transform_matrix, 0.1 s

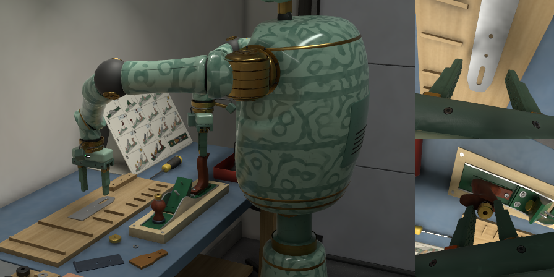R 345 -59 1034, 1 1 -100, -55 83 1, 28. L 574 172 951, 0 -1 -100, 100 2 -1, 64. Base. Camera -453 1501 1616, 43 -85 -30, -89 -45 0
right matrix: -0.834 -0.551 0.009 0.345 -0.551 0.834 0.012 -0.059 -0.014 0.005 -1.000 1.034; gripper: 0.028
left matrix: -0.019 1.000 -0.005 0.574 1.000 0.019 -0.013 0.172 -0.013 -0.005 -1.000 0.951; gripper: 0.064
base: 0.000 0.000 0.000

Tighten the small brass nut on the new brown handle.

right matrix: -0.439 -0.898 0.005 0.346 -0.898 0.439 0.012 -0.060 -0.013 0.001 -1.000 1.035
left matrix: -0.018 1.000 -0.003 0.575 1.000 0.018 -0.012 0.173 -0.012 -0.003 -1.000 0.951
